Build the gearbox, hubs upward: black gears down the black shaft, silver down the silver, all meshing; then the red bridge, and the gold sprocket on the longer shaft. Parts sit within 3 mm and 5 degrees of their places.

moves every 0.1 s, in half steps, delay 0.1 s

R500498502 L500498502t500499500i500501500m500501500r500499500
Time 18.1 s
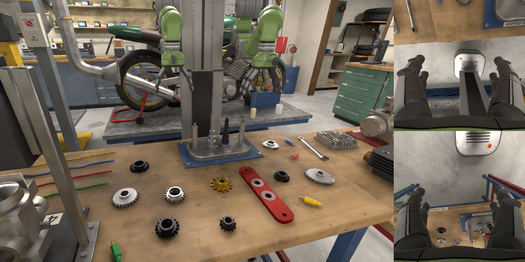C526 R473549460500600500599500514126t518426647i518574647m482574647r482426647e461514531 L562549449500600500401500487126t518574647i518426647m482426647r482574647e561514520

R502498494500496500500t500506500i500494500m500494500r500506500 L504498502500494500500t500494500i500506500m500506500r500494500
R503500482500490500500t500512500i500489500m500489500r500511500 L512498501500482500500t500488500i500512500m500512500r500488500
R505500462500482500500t500511500i500489500m500489500r500511500 L518498501500472500500t500489500i500511500m500511500r500489500
R504498442500472500500t500509499i500490499m500490499r500510499 L524498500500466500500t500491500i500511500m500511500r500489500
R499496430498466500500t500506500i500489500m500489500r500511500 L526498500500464500500t500494500i500511500m500511500r500489500
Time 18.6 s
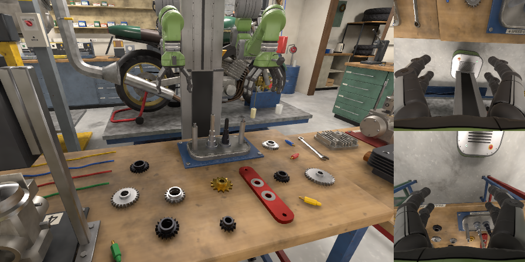C526 R474549454500600501597500524108t518438647i518562647m482562647r482438647e462513526 L565549449500600500404500472107t518562647i518438647m482438647r482562647e561514520

R491496427498466500500t500505500i500489500m500489500r500511500 L524498500500464500500t500495500i500511500m500511500r500489500
R477496430498464500500t500505500i500488500m500488500r500511500e505498434 L524498500500464500500t500495500i500511500m500511500r500489500
R462496437498464500500t500507500i500496500m500496500r500504500e500500440 L524498500500464498500t500493500i500504500m500504500r500496500
R448496446498464500500t500508500i500496500m500496500r500504500e493498451 L526496502500462498500t500492500i500504500m500504500r500496500
R437496460498464500500t500503500i500499500m500499500r500501500e489494461 L524496502498462500500t500497500i500501500m500501500r500499500
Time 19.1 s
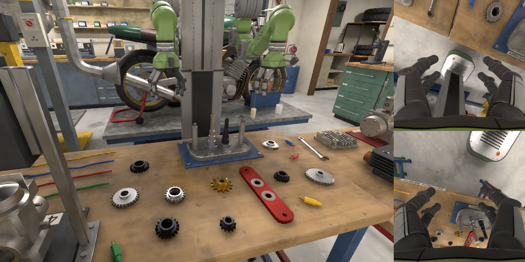C526 R469549435500600501584499554084t518448647i518548647m482548647r482452647e464512509 L572549448500600500419500442083t518552647i518452647m482452647r482548647e563514519

R430496473498464500500t500504500i500485499m500485499r500514499e486498473 L524498502498464500500t500496500i500514499m500514499r500486499
R425496483498464500500t500499500i500498500m500498500r500502500e483498481 L524498502500464500500t500501500i500502500m500502500r500498500
R424496493498464502500t500502500i500498500m500498500r500502500e483498489 L526496500500464500500t500498500i500502500m500502500r500498500
R424498503498464502500t500503500i500506500m500506500r500495500e482500495 L526496500500464500500t500498500i500495500m500495500r500505500
R423498509498464502500t500503500e482500499 L526498502500464500500
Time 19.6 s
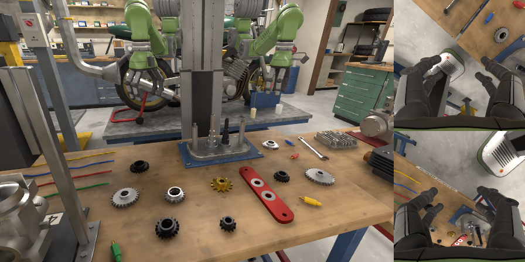C526 R450548429500600500562499579074t518452647i518542647m482542647r482457647e460510501 L579548447500600500443500418074t518548647i518458647m482458647r482542647e564513518

R425496515500464502500i500503500m500503500e482498499 L524498502500464498500
R425496519500466502500e482500501 L524498500500464498500
R426496523500466500500e482500503 L524496500500464500500
R428496527500464500500e482500505 L526496500500462500500
R430498531500464502500e483500507 L526498502500462500500
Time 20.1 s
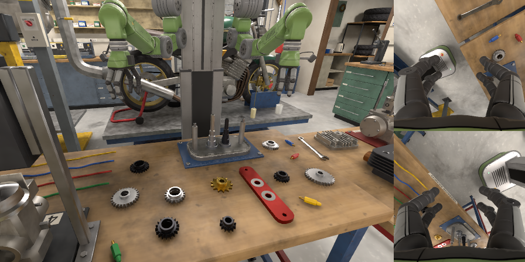C526 R431547433501600500536500593075t518454647i518545647m482545647r482455646e455510502 L585548447500600500471500404075t518546647i518455647m482455647r482545647e566513517

R432498533500464502500e483502507 L526498502500464500500
R433498538500464502500e483500507 L526496500500464500500
R435498540500464502500e483500509 L524496500500466498500
R437498540500464500500e483500509 L520498501500470498500
R447498536500470500500e486500505 L512500503500480500500
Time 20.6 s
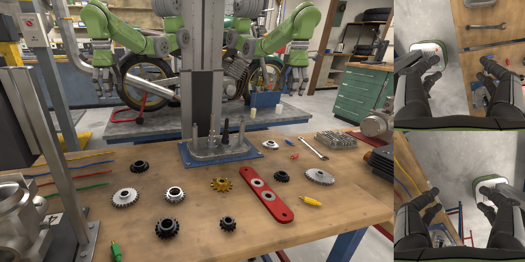C526 R411547443500600500500500600075t518454647i518545647m482545647r482455646e450510504 L592547447500600500507500400075t518546647i518455647m482455647r482545647e568512515

R462498527500478502500e490500503 L506498502
R479498517500488502500e496500502
R493498508
hold
hold
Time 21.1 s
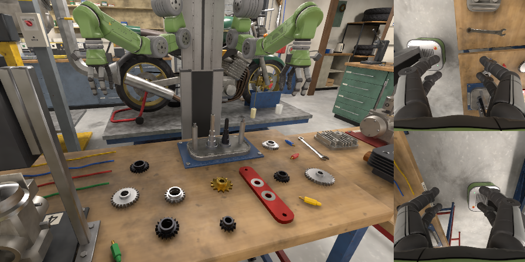C526 R404547447500600500487500599075t518454647i518545647m482545647r482455646e448510505 L593547447500600500513500401075t518546647i518455647m482455647r482545647e569512514

hold
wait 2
R500498504
hold
R502498504
hold
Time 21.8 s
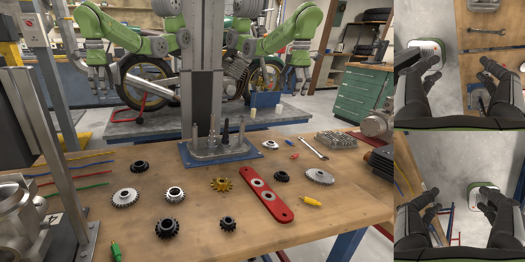C526 R404547448500600500487500599075t518454647i518545647m482545647r482455646e448510505 L593547447500600500513500401075t518546647i518455647m482455647r482545647e569512514

hold
B501500500
L500498504 B506498502
B516494504
B527490507
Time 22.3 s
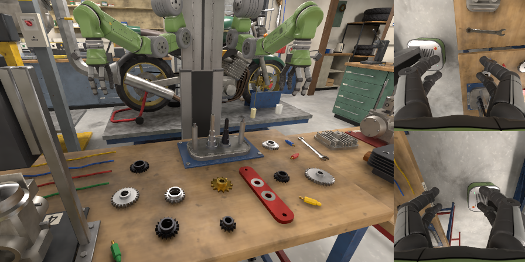C526 R404547446500600499486501599075t518454647i518545647m482545647r482455646e448510504 L593547446500600500514500401075t518546647i518455647m482455647r482545647e569512513

B536488510
B544485512
B550483514
B554482515
B555482515
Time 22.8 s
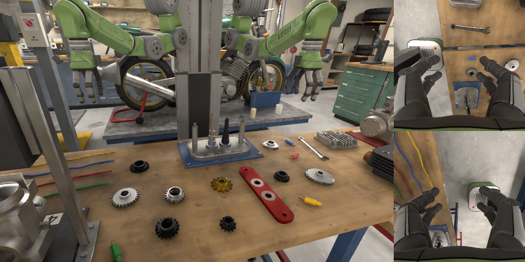C526 R404547418500600500482500598075t518454647i518545647m482545647r482455646e446510481 L593547426500600500518500402075t518546647i518455647m482455647r482545647e566512495

B553482514
B550483514
B544485512
B537488510
R501496506 B528491508
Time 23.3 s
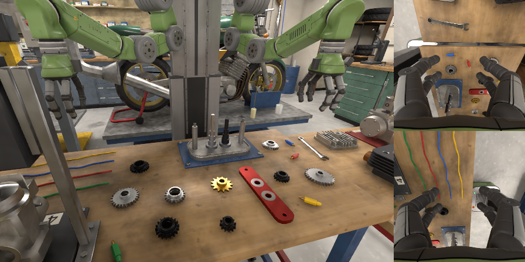C526 R406547385500600500477500597075t518454647i518545647m482545647r482455646e445510450 L594547402500600501523501403075t518546647i518455647m482455647r482545647e564512470

B518494505
hold
hold
hold
hold
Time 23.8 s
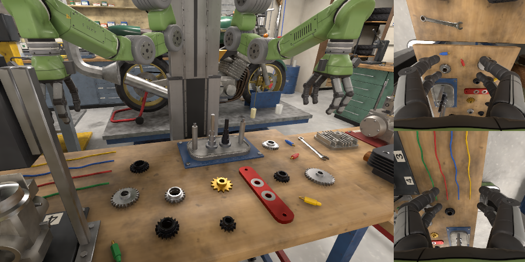C526 R407547378500600500476500597075t518454647i518545647m482545647r482455646e445510440 L595547398500600500524500403075t518546647i518455647m482455647r482545647e563512462

hold
hold
hold
hold
L501498506
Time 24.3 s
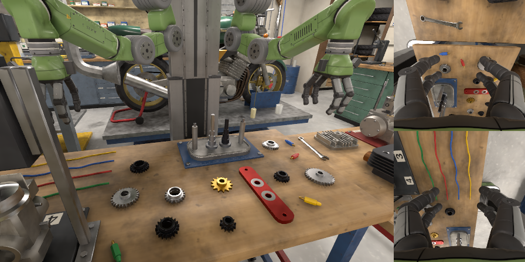C526 R407547377500600500476500597075t518454647i518545647m482545647r482455646e445510440 L595547397500600501524501403075t518546647i518455647m482455647r482545647e563512462

hold
R504500503t500503500i500497500m500497500r500503500 L499496504
R514506500t500505500i500495500m500495500r500505500 L498486502
R529514499t500505500r500505500 L493478503
R553530499t500505500i500495500m500495500r500505500 L480488509
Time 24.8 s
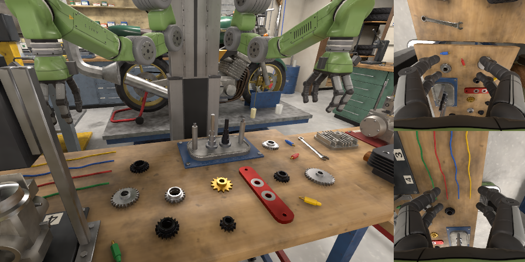C526 R409548378500600500476500597069t518458647i518542647m482542647r482458646e445511440 L594545398500600500524500403075t518546647i518455647m482455647r482545647e563511462

R575542499i500495500m500495500r500505500 L467508516t500498500i500503500m500503500r500497500
R589548500t500512498i500482497m500482497r500518497 L451538522t500496500i500505500m500505500r500495500
R596550499t500503500i500496500m500496500r500504500e529528530 L441564526t500496500i500505500m500505500r500495500e487530518
R600554497t500498500i500503500m500503500r500497500 L434578529t500496500
R598554495i500508501m500508501r500492501 L432582530i500505500m500505500r500495500
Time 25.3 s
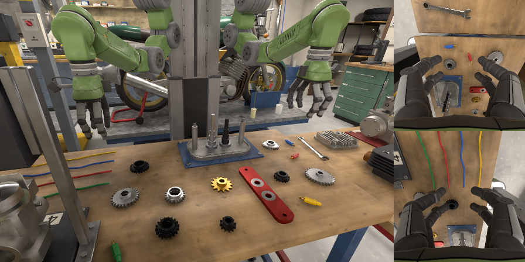C526 R430560377499600500476500597049t518466646i518531646m482531646r482469646e452519446 L583554402500600501524501403067t518542647i518459647m482459647r482541647e559515469

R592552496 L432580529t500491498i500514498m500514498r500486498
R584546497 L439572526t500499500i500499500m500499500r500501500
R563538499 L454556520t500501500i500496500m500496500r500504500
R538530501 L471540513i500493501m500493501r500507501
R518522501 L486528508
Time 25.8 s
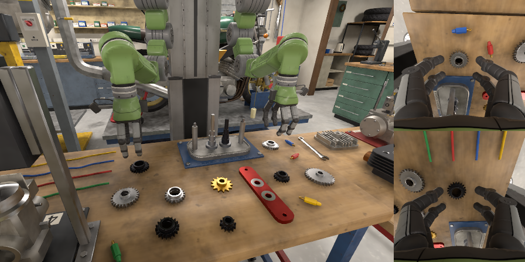C526 R451572376499600500476500597059t518462646i518537646m482537646r482463646e456528450 L567572408500600500524500403061t518539647i518462646m482462646r482538646e553528481

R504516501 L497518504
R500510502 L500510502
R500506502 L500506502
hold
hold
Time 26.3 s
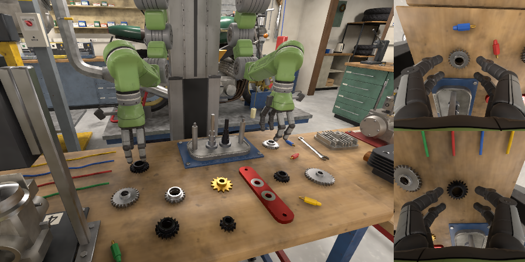C526 R453576376500600500476500597059t518462646i518537646m482537646r482463646e456530451 L566576409500600501524501403063t518539647i518461647m482461647r482539647e553531482

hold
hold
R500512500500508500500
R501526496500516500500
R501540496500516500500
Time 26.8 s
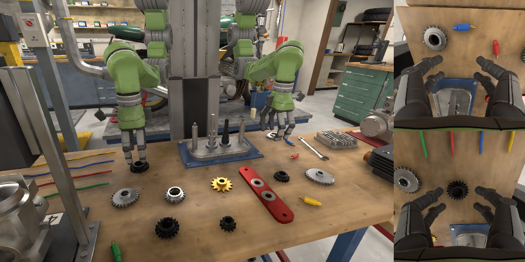C526 R453578376500600500480500598059t518462646i518537646m482537646r482463646e456530451 L566576409500600500524500403063t518539647i518461647m482461647r482539647e553531482

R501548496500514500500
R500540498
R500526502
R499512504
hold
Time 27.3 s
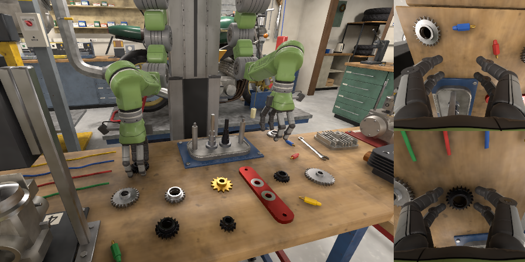C526 R453587374500600500488500599059t518462646i518538646m482538646r482463646e456534451 L566576409500600500524500403063t518539647i518461647m482461647r482539647e553531482

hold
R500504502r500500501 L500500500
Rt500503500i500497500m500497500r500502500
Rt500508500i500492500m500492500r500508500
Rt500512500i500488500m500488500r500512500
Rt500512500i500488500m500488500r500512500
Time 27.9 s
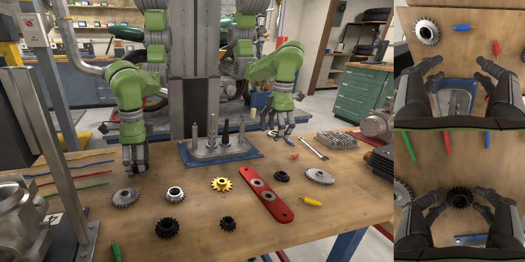C526 R453587374500600500488500599051t518468646i518535646m482534646r482466646e456534451 L567576409500600500524500403063t518539647i518461647m482461647r482539647e553531482

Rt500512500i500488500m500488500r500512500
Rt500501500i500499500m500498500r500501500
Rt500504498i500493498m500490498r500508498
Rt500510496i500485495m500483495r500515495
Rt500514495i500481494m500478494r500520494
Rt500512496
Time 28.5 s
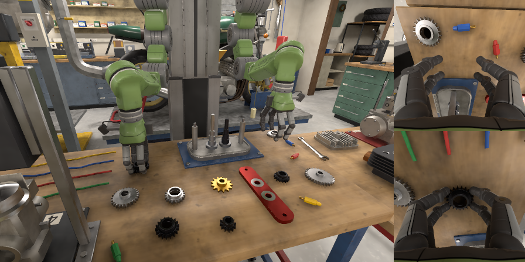C526 R453587374500600500488500599035t519476646i518526646m482529646r482473646e456534451 L566576409500600500524500403063t518539647i518461647m482461647r482539647e553531482

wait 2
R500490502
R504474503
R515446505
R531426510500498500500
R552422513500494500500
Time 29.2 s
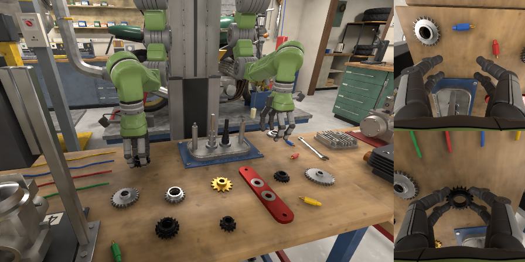C526 R455580375500600500488500599034t519476646i518526646m482529646r482473646e457533451 L566576408500600501524501403063t518539647i518461647m482461647r482539647e553531482

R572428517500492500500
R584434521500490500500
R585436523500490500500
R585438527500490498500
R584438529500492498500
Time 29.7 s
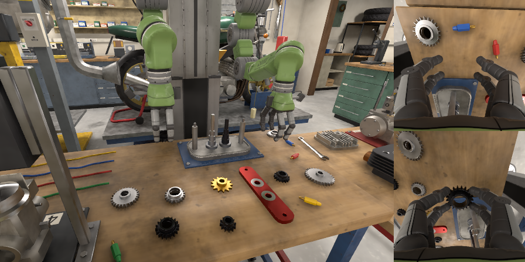C526 R475562380499600499480501598034t519476646i518526646m482529646r482473646e459525451 L567576409500600501524501403063t518539647i518461647m482461647r482539647e553531482

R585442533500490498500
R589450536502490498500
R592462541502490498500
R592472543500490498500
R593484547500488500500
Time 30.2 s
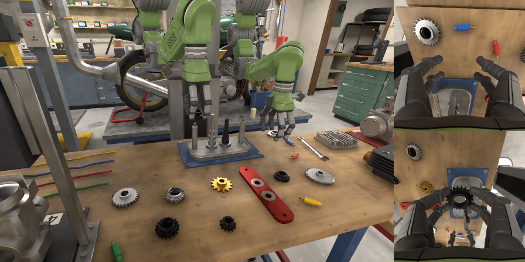C526 R499549389500600500471500596034t519476646i518526646m482529646r482473646e462515451 L567576409500600500524500403063t518539647i518461647m482461647r482539647e553531482

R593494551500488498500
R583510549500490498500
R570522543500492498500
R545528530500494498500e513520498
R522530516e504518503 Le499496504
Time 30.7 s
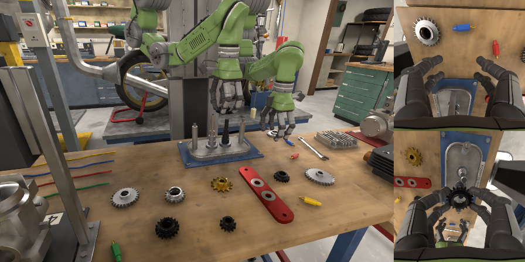C526 R521551401499600499463500593034t519476646i518526646m482529646r482473646e468516450 L567576409500600500524500403063t518539647i518461647m482461647r482539647e553531482

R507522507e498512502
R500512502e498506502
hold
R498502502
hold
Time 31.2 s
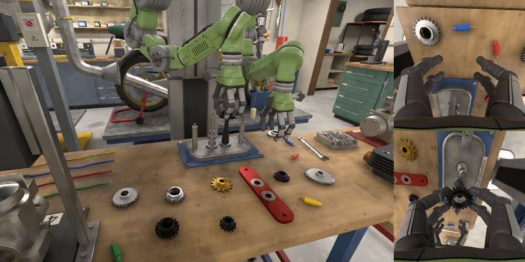C526 R522555402500600500462500593034t519476646i518526646m482529646r482473646e468518450 L567576409500600500524500403063t518539647i518461647m482461647r482539647e553530482

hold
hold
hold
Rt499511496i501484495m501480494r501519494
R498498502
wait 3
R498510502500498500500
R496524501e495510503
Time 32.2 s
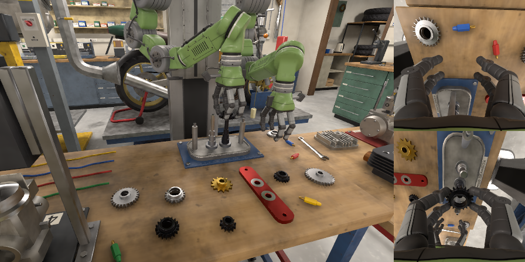C526 R522556402500600500462500593034t519476646i518526646m482529646r482473646e468518450 L567576409500600500524500403063t518539647i518461647m482461647r482539647e553530482

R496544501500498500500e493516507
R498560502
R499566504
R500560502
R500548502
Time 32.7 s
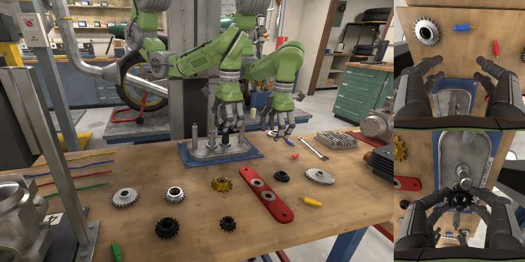C526 R522568402500600500461500592034t519476646i518526646m482529646r482473646e466524452 L567576409500600500524500403063t518539647i518461647m482461647r482539647e553531482

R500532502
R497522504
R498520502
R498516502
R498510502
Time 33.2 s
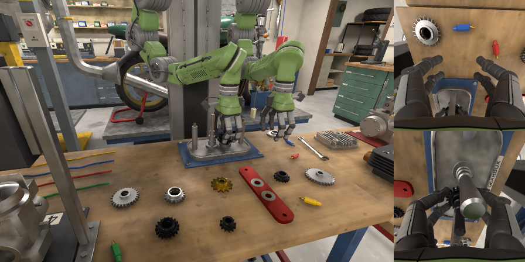C526 R522578402500600500461500592034t519476646i518526646m482529646r482473646e465529453 L567576409500600500524500403063t518539647i518461647m482461647r482539647e553531482

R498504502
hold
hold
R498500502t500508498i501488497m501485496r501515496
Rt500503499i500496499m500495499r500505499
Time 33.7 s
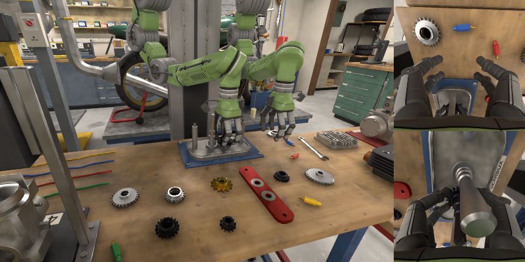C526 R522580402500600500461500592035t519476646i518526646m482529646r482473646e465530453 L567576409500600500524500403063t518539647i518461647m482461647r482539647e553531482

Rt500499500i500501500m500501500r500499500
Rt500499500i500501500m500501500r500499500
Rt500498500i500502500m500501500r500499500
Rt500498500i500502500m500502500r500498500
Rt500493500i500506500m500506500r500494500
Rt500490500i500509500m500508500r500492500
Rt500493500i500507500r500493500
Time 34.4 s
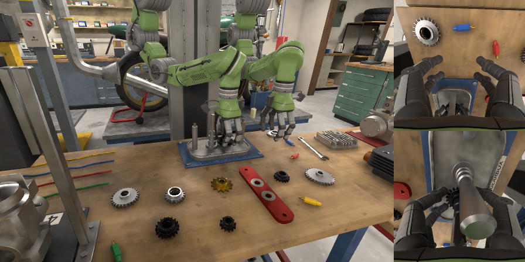C526 R522580402500600500461500592046t519469646i518531646m482534646r482467646e465530453 L567576409500600500524500403063t518539647i518461647m482461647r482539647e553531482

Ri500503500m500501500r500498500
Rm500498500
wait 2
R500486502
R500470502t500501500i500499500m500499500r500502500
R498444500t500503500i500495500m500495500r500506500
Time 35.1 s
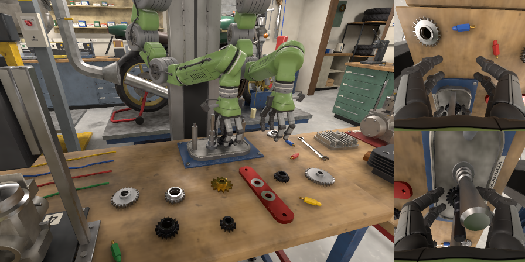C526 R522578402500600500461500592056t519464646i518536646m482536646r482464646e465529453 L567576409500600500524500403063t518539647i518461647m482461647r482539647e553531482

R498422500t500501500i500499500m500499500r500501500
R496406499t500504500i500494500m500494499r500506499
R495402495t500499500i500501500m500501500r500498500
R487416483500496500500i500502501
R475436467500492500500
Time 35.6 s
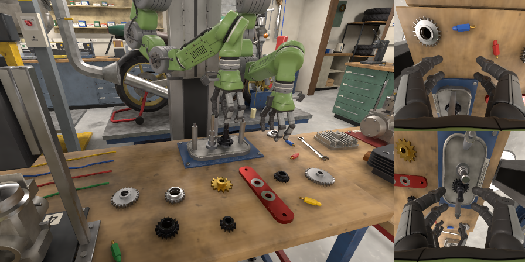C526 R521556401500600499461501592050t519467646i518533646m482533646r482467646e467519451 L567576409500600500524500403063t518539647i518461647m482461647r482539647e553531482

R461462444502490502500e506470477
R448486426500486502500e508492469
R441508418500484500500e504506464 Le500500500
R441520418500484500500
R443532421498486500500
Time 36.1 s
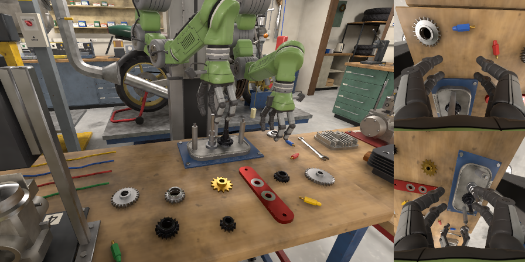C526 R509551383500600501450500587054t519465646i518535647m482534646r482465646e468513444 L567576409500600500524500403063t518539647i518461647m482461647r482539647e553531482

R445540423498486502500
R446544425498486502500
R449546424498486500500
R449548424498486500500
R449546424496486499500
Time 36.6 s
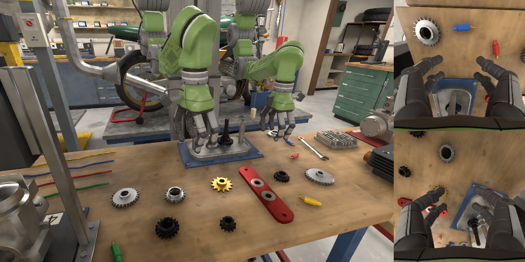C526 R495562362500600501439499579054t519465646i518535647m482534646r482465646e468517433 L567576409500600500524500403063t518539647i518461647m482461647r482539647e553531482

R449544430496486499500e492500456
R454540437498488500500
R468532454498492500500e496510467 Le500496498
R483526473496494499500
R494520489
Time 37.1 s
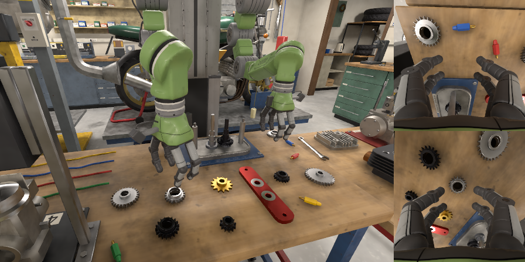C526 R483573346501600501431499572054t519465646i518535647m482534646r482465646e466518420 L566576409500600501524501403063t518539647i518461647m482461647r482539647e553530483

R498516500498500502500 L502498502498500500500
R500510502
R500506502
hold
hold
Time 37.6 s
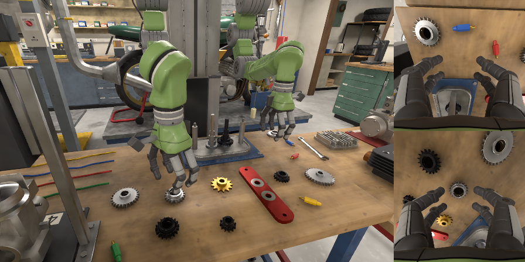C526 R483576345500600500431500572054t519465646i518535647m482534646r482465646e466520420 L567576409500600500524500403063t518539647i518461647m482461647r482539647e553530483

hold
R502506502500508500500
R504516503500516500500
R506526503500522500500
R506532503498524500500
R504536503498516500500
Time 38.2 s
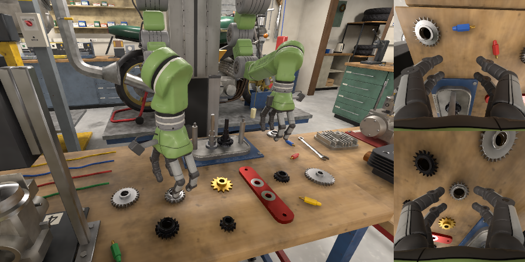C526 R483579345500600500438500579054t519465646i518535647m482534646r482465646e466522420 L567576409500600500524500403063t518539647i518461647m482461647r482539647e553530483

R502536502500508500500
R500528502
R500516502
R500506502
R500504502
